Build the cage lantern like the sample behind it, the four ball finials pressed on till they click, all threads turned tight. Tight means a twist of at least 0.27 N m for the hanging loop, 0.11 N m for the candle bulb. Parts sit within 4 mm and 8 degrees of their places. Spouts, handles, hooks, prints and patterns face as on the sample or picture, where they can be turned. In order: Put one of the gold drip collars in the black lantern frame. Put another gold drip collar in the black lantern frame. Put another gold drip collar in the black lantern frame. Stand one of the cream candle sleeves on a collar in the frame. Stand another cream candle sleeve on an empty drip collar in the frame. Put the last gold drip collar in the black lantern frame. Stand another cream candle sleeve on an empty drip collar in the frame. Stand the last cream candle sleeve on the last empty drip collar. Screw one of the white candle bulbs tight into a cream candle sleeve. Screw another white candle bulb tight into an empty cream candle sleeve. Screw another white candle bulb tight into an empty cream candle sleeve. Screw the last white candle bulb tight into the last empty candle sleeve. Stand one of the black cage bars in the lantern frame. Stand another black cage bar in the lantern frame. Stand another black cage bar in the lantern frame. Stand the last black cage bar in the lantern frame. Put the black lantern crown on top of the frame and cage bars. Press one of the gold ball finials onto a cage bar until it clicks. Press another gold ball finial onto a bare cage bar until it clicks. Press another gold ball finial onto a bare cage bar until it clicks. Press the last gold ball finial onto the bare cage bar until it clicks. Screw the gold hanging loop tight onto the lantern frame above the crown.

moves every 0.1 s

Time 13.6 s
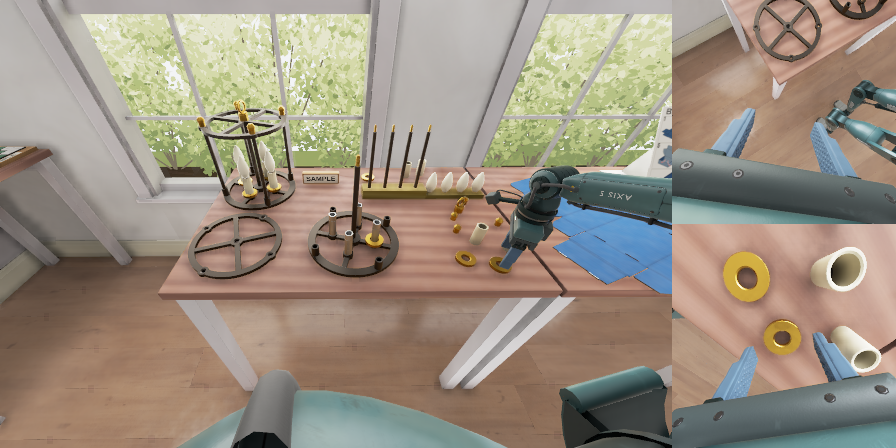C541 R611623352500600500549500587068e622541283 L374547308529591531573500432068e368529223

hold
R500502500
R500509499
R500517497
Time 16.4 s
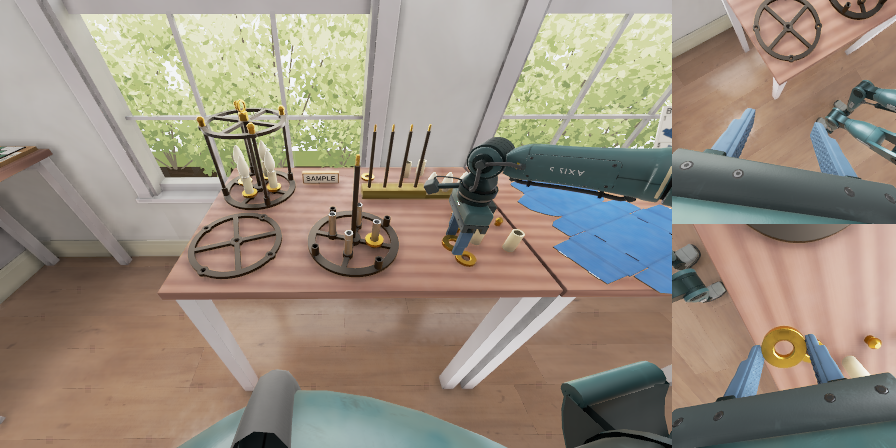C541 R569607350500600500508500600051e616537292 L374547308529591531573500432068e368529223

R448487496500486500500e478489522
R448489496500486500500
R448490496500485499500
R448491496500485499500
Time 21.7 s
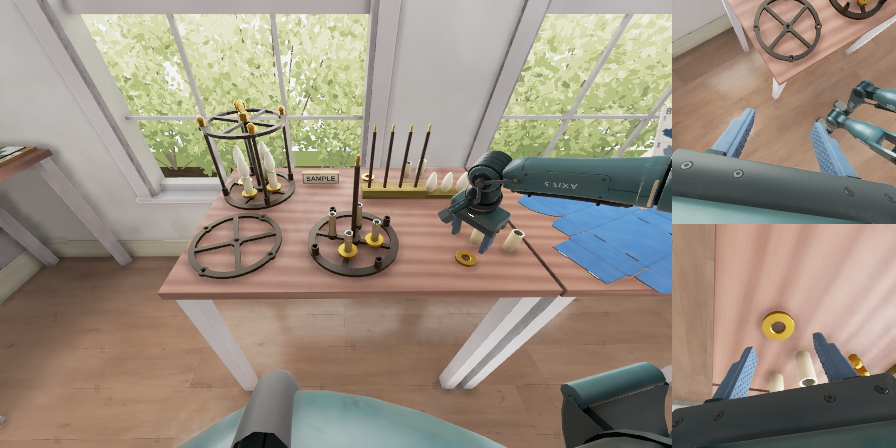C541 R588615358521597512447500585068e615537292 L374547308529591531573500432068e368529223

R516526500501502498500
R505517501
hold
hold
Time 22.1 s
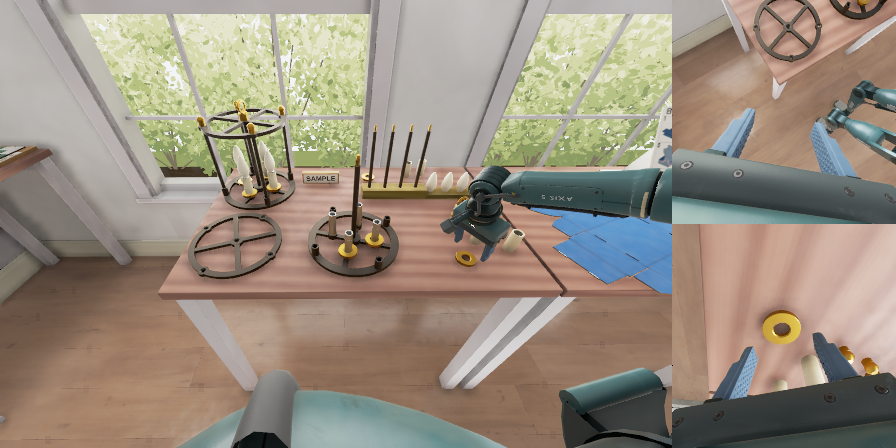C541 R591621358522597513449501586068e615540293 L374547308529591531573500432068e368529223

R500499500
R500501500
R500509500
R500517500
R500520500
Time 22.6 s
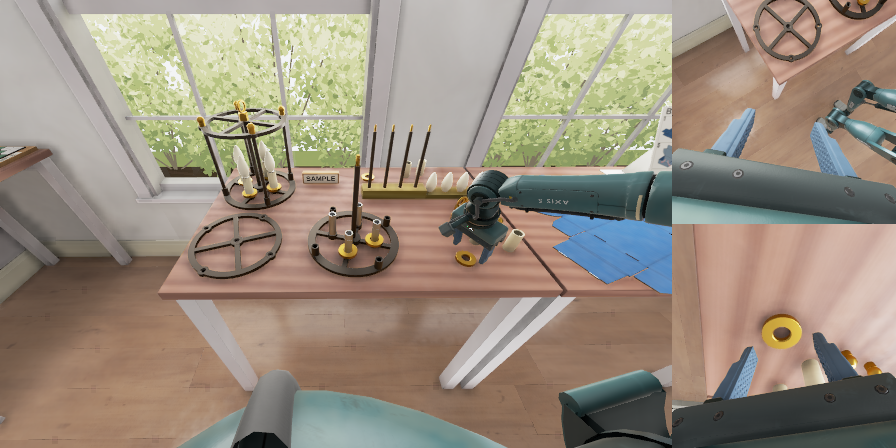C541 R591625358522597513449500586068e615541294 L374547308529591531573500432068e368529223

R500517500
R500510499
hold
hold
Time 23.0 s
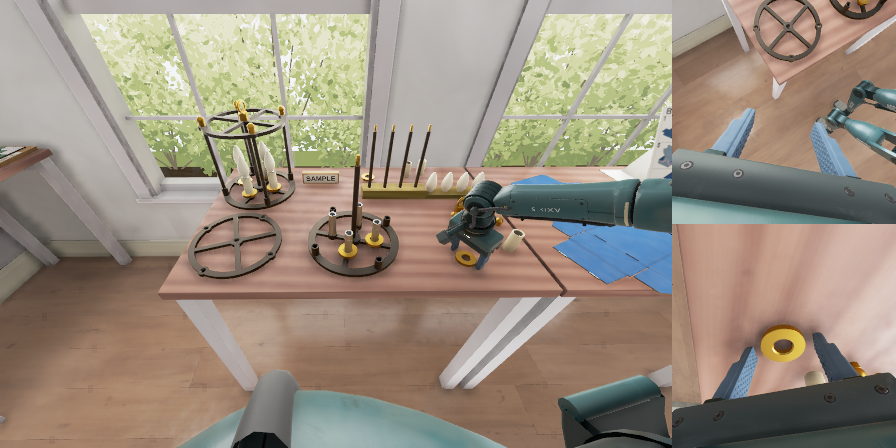C541 R591630358522597513449500586068e614543295 L374547308529591531573500432068e368529223

hold
R500500500501500500478
hold
hold
hold
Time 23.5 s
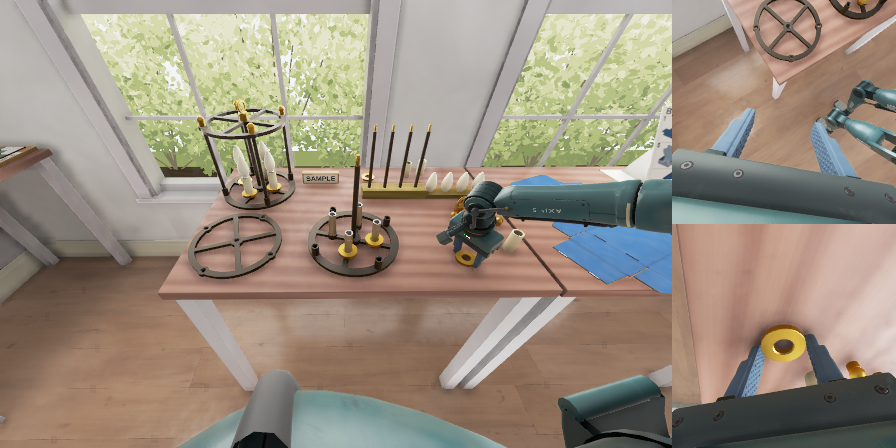C541 R591630358522596514449500586051e614543294 L374547308529591531573500432068e368529223

hold
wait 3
R495487500500499500500
R487474499
R472470498500499501500
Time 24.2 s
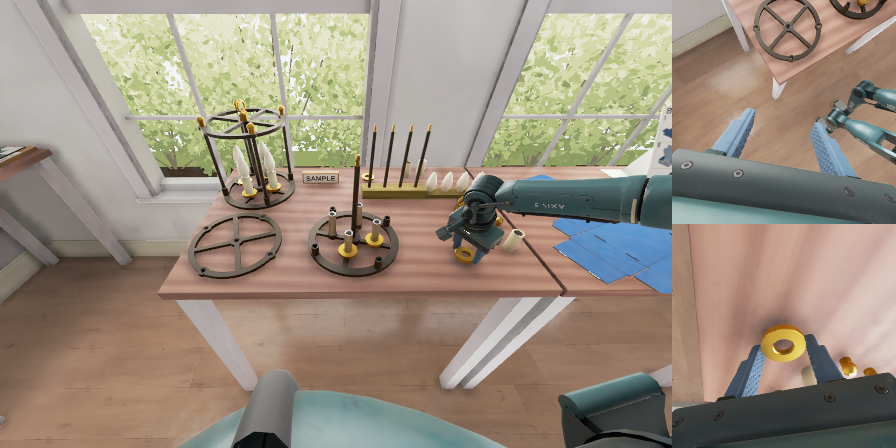C541 R588624358522596514448499585050e614541294 L374547308529591531573500432068e368529223

R460473496499499500500
R453477497499498500500
R451481498500498500500
R450484498500497500500
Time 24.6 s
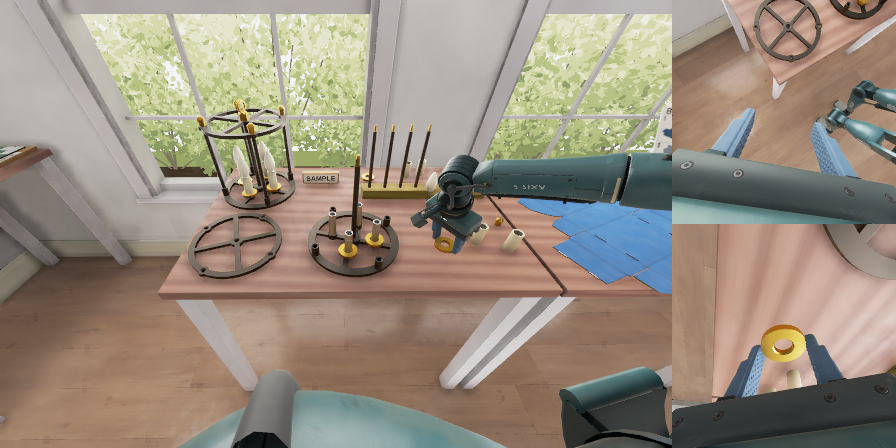C541 R570614357522597514446500584050e608537300 L374547308529591531573500432068e368529223

R448485499500496500500
R449486500500496500500
R448487501500496500500
R449488500500495500500
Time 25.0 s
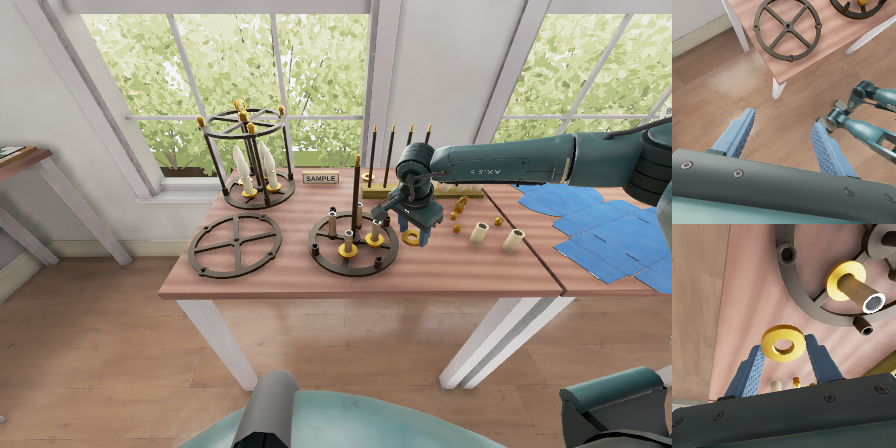C541 R547608357521597515441500581050e595535309 L374547308529591531573500432068e368529223

R449488501500495500500e464492517
R448488502500495500500e460492516
R448488504501495500500e458493514
R448489507501495501500
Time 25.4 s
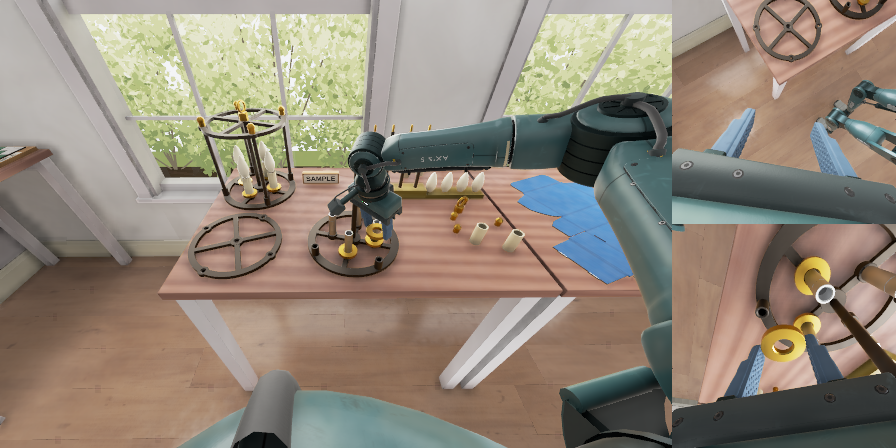C541 R525603357520596517435500576050e578532316 L374547308529591531573500432068e368529223

R449489511501495501500
R452491518500495500500
R457493527501496500500
R471497539501497500500
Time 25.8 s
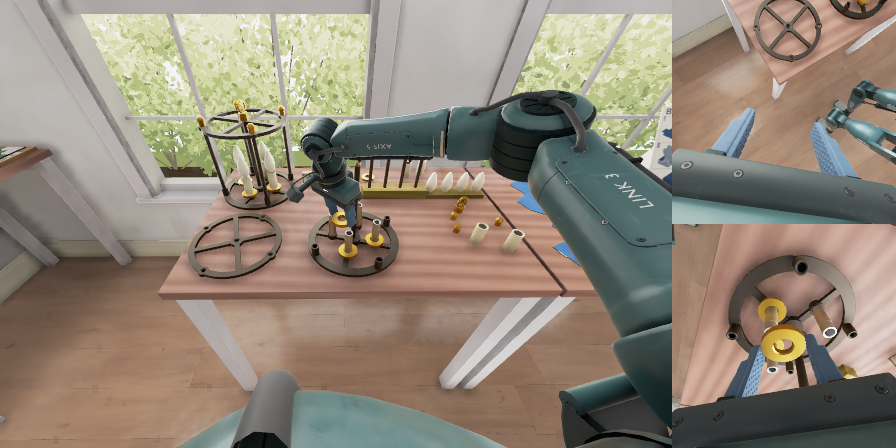C541 R507599363519597518431500572050e558533319 L374547308529591531573500432068e368529223

R485502547501498500500
R495510538501498500500
R498515524
R500511512502499500500
